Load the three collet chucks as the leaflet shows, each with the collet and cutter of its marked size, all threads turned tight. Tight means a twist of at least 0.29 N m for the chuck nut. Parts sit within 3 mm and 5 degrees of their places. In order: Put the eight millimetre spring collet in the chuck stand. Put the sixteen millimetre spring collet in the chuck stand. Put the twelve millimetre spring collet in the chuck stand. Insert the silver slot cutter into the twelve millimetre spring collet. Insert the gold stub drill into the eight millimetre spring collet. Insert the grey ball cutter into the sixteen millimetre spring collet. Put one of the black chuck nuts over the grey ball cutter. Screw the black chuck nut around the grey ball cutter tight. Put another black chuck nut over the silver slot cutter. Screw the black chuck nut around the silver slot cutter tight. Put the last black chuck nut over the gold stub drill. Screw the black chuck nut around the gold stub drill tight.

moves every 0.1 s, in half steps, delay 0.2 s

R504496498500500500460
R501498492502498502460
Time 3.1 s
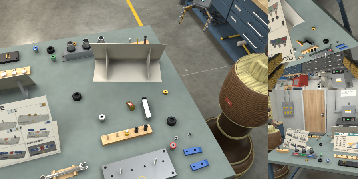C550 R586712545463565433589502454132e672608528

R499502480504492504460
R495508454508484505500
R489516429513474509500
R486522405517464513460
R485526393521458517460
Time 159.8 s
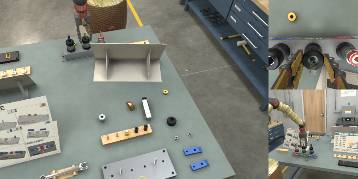C550 R432757573500600501597500524048e442621653

hold
hold
hold
hold
R502496504500454500500
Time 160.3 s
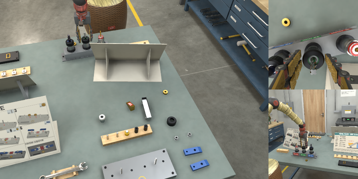C550 R431757572500600500599500511057e442621653

R502496504500406500500
R500496504500380502500
R500498502500378502500
R502498502500378500500
R502496502500380500500
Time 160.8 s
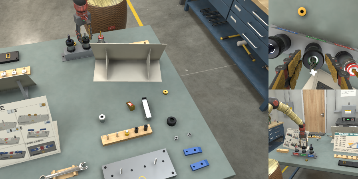C550 R431757573499600500574500567057e442621653

R500496504500380500500
R500496504500380500500
R500496504500378500500
R500496502500378500500
R500496502500378502500
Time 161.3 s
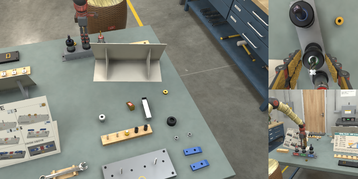C550 R432757573500600500478500598057e442621653

R500498502500380502500
R502498504500380500500
R502498504500380500500
R500496502500378500500
R500496502500378502500
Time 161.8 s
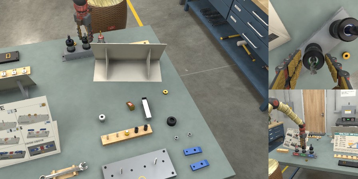C550 R432757573500600500404500528057e442621653

R500496502500380502500
R502496504500380500500
R502496504500378500500
R500496504500378500500
R500498502500380500500
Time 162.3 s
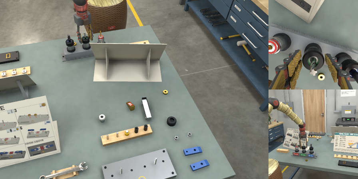C550 R432757573500600500428500430057e442621653

R500496502500380500500
R502496502500378500500
R502496504498386500479
R502498504498426500500
hold
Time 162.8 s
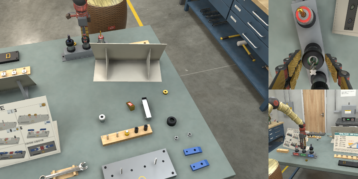C550 R431757573500600501526501403057e442621653

R500496502500496502500
hold
R500496502500500500500
hold
hold
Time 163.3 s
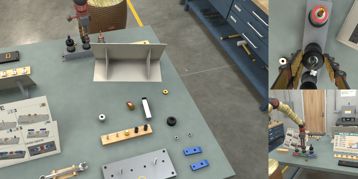C550 R431757573500600500547500412049e442621653

hold
hold
R502496502500546500500
R502496502500594500500
R502496504500620500500
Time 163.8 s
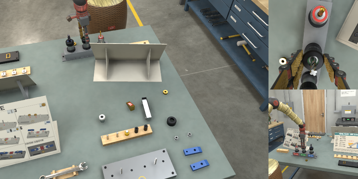C550 R431757573500600500545500411048e442621653

R502496504498620500500
R502496504498622500500
R502496504498622500500
R502496504498622500500
R502496504498620500500
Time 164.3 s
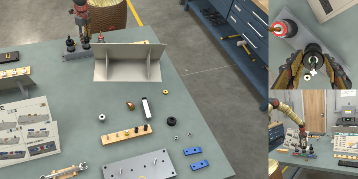C550 R431757573500600501447500415048e442621653

R502496502498620500500
R502496502498622500500
R502496502498622500500
R502496502498622500500
R502496502498622500500
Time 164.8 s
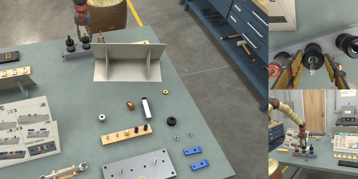C550 R431757573500600501400500505048e442621653

R502496502498622500500
R502496502498620500500
R502496502498620500500
R502496502498622500500
R502496502498622500500
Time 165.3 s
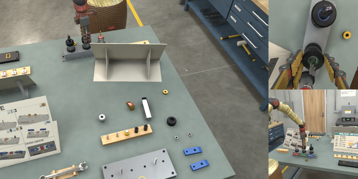C550 R431757573500600501455499589048e442621653

R502496502498622500500
R502496502498622500500
R502496502498622500500
R502496502498620500500
R502496502498620500500
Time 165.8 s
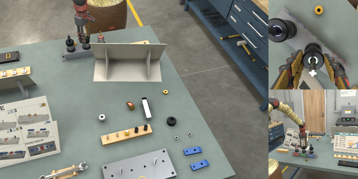C550 R431758573500600501557499582048e442621653

R502496502498614500510
R502496502498574500508
R500496502500530500500
hold
hold
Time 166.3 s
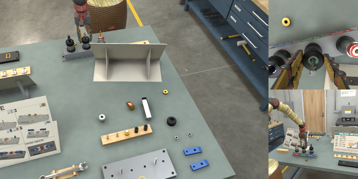C550 R431758573500600500599500512048e442621653

hold
hold
hold
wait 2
R502498504498454502500
R502496504498406502500
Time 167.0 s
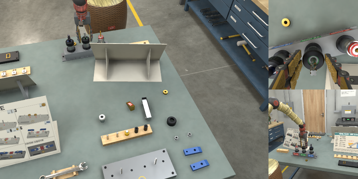C550 R431758573500600500599500511056e442621653

R502496504500380500500
R500496502500378500500
R500498502500378500500
R500496502500378502500
R502496502500378502500
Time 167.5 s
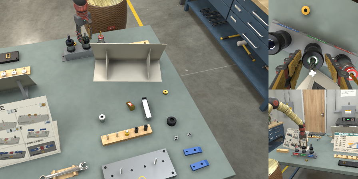C550 R432758573500600500567500575056e442621653

R502496502500378500500
R500496504500378500500
R500496504500380500500
R500496504500380502500
R500498502500378502500
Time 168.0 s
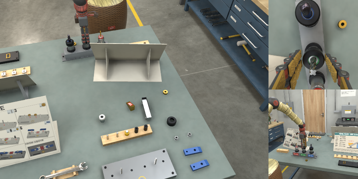C550 R432758573500600500467500594056e442621653

R500498502500378502500
R502498502500378500500
R502496502500378500500
R500496504500378500500
R500496504500378502500
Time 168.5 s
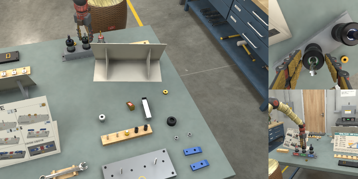C550 R432758573500600500401500517056e442621653

R500496504500378502500
R502496502500378502500
R502496502500380500500
R502498502500380500500
R500496502500378500500
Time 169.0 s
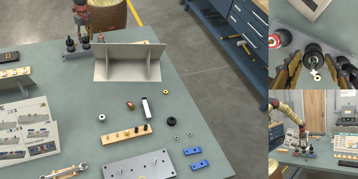C550 R431758573500600500438500422056e442621653

R500496504500378500500
R500496504500378500500
R500498504500378502500
R502498502498386502480
R502496502500426500500
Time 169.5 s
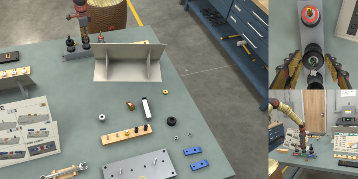C550 R431758573500600500548500412056e442621653

R502496502500470500500
R500496502
hold
hold
hold
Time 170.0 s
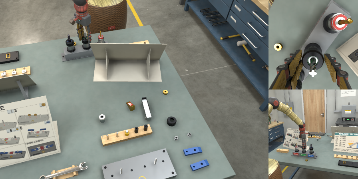C550 R432758573500600500581500441051e442621653

hold
hold
hold
R500496504500546500500
R500496504500594500500
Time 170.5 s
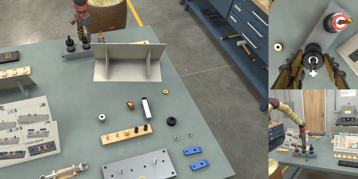C550 R431758573500600500581500441048e442621653

R500496504500620498500
R502496504498622498500
R502498504498622500500
R502498504498622500500
R502498504498622498500
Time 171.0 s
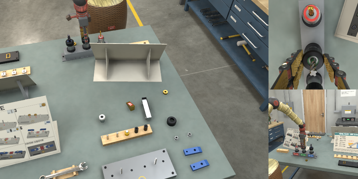C550 R431758573500600501521501402048e442621653

R502498504498622498500
R502498504498622500500
R502498504498622500500
R502498504498620500500
R502498504498620500500
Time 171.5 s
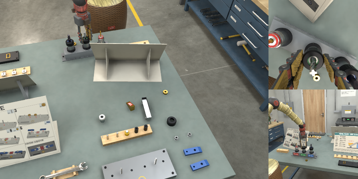C550 R431758573500600501424500435048e442621653

R502498504498622500500
R502498504500622500500
R502498504500622500500
R502498504500622500500
R502498504500622500500
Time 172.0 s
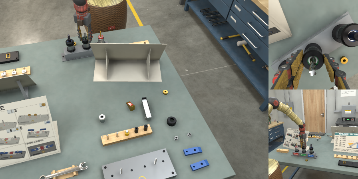C550 R431758573500600500406500534048e442621653

R502498502500622500500
R502498502498622500500
R502498502498622500500
R502496502498622498500
R502496502498622498500
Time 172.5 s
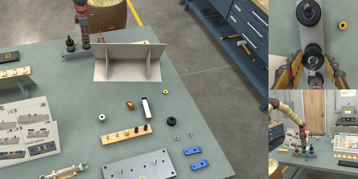C550 R431758573500600500484499599048e442621653

R502496502498622500500
R500496504500616500500
R500496504500580500500
hold
hold
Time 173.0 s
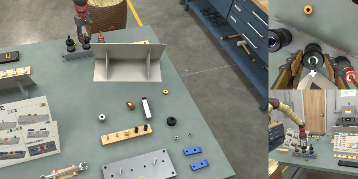C550 R432758573500600501576500564049e442621652

R502496504500504500500
hold
hold
R500496504500504500511
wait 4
R500496504
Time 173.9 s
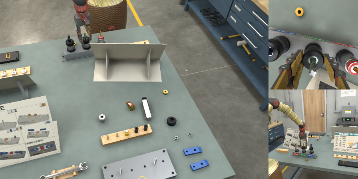C550 R432758573500600500585500553048e442621653

hold
hold
hold
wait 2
R502482504
R502464504
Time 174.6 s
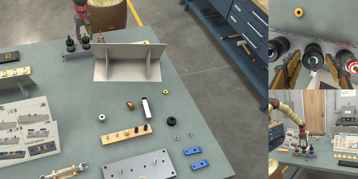C550 R432758573500600500585500552059e442621653

R502434502
R504414502500496500512
R524408496500480500500
R545422489500460500500
R566450481502440500500
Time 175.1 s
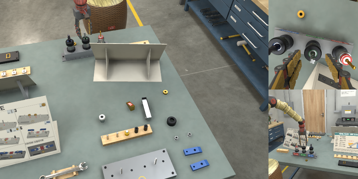C550 R432745573500600500584500554059e443617658

R574474476502426500500
R574488476502420500500
R572490478500420500500
R569490483500422500500
R567490483500422498500
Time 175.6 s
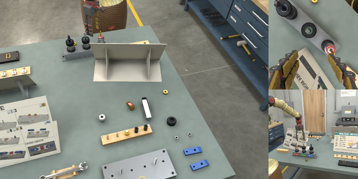C550 R449736567499600501541500591071e448615659

R566492481500420498500
R568494479500420498500
R572492478500422500500
R572494480500422500500
R572492480498428498500
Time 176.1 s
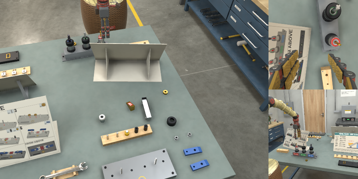C550 R466734562499600501473499596071e454617655

R566494481500436498500
R553492485500454498500
R537496488500470498500
R517496494498486498500
hold
